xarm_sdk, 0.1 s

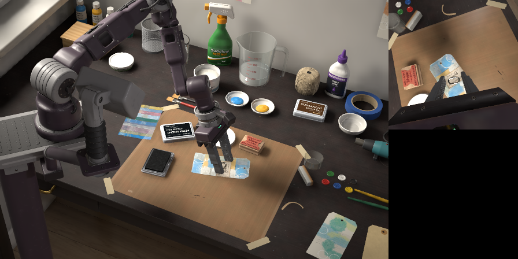R 530 -66 19, 21 -26 -94, -78 -63 0, 45. Camera -18 -1192 1297, 28 68 -68, 94 -35 3
arm.set_servo_cartesian([529.7, -66.5, 19.0, 180.0, -19.5, -50.9])
arm.set_gripper_position(347)

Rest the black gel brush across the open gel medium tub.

arm.set_servo_cartesian([530.4, -65.8, 28.0, 180.0, -19.5, -50.9])
